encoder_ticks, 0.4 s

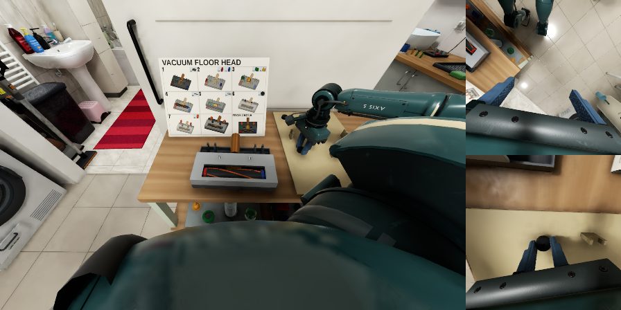R joints 87 104 -101 116 -96 77 -59, 284 -494 874, 1 0 -100, 94 -33 1, 27. L joints 140 48 -108 110 -53 98 -121, 364 203 1162, 0 0 -100, 0 100 0, 110. Torso joints 375. Base. Head -34 49. Camera 94 -44 1301, 55 -37 -75, -57 -82 0
3039,3233,900,3364,960,2926,1380,27,3639,2597,814,3296,1443,3167,670,110,375,0,0,2048,1656,2600

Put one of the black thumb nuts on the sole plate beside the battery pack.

3108,3240,991,3395,1014,3074,1346,18,3639,2596,814,3295,1443,3167,669,110,375,0,0,2048,1657,2600
